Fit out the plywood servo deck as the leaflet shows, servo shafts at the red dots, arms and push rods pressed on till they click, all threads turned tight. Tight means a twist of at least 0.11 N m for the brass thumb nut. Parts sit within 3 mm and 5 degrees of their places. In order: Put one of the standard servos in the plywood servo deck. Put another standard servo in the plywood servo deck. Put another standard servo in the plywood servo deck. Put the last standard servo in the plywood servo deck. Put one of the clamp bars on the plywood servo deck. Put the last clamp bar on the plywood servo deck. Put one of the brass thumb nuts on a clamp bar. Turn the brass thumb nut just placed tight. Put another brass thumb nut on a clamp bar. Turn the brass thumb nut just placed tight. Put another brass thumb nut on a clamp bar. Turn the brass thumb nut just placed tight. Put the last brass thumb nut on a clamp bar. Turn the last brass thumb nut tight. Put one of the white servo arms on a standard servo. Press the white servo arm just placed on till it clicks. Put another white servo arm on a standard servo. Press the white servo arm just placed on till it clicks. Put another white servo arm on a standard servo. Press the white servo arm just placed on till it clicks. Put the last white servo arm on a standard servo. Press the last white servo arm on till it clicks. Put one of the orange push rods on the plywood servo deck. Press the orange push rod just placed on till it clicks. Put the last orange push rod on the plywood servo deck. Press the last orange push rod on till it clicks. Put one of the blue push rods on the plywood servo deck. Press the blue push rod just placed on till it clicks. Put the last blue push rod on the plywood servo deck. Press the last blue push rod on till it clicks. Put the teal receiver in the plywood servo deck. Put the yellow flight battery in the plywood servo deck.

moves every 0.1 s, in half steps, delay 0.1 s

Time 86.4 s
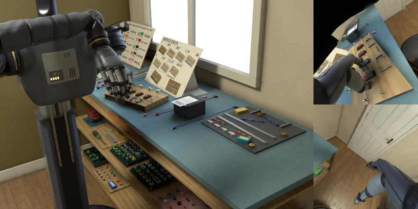C523 R470590503500600499553500415096t515488623i521606624m504606625r487607622l472604602e393542474 L451667717501600498424502565038t514482624i523429625m506428625r490460566l478461559e419619661

L500472500e504502500
L500478500t500499500
L500488500
L500494500
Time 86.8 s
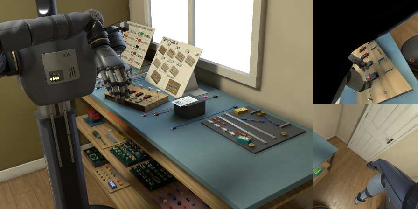C523 R470590503500600499553500415096t515488623i521606624m504606625r487607622l472604602e393542474 L451661717502600498424503565034t515478624i523429625m506428625r490460566l478461559e420619661

hold
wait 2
Lt500501500i500498501m500501500
Lt500508501i499489502m499510494
Lt500520502i496480502m499525477
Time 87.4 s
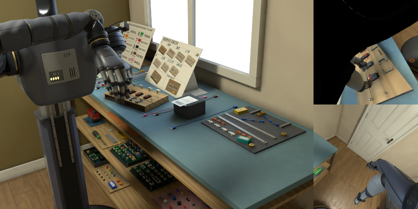C523 R470590503500600499553500415096t515488623i521606624m504606625r487607622l472604602e393542474 L451660717501600498424502564034t515478624i523429625m506428625r490460566l478461559e420619661

Lt500528500i494473499m499525462
Lt500526498i494476497m502516461
Li495485496m502505475
Lt500508498m500502489
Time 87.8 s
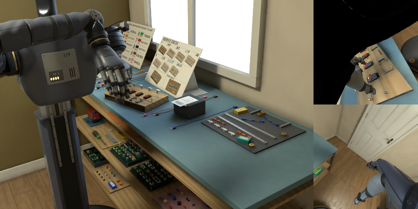C523 R470590503500600499553500415096t515488623i521606624m504606625r487607622l472604602e393542474 L451660717501600498424503564061t515505625i518401626m506455589r490460566l478461559e420619661

Lm500501494
Lm500500496
hold
hold
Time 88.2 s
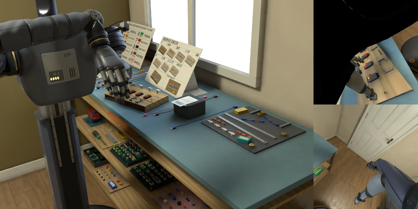C523 R470590503500600499553500415096t515488623i521606624m504606625r487607622l472604602e393542474 L451660717501600498424503564072t515513623i515394623m506457576r490460566l478461559e420619661

hold
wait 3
L513496494500498500500t500487501i500515502
L529490487500494500500t500484501i500519497
L550484476500488500500t500485499i500517495
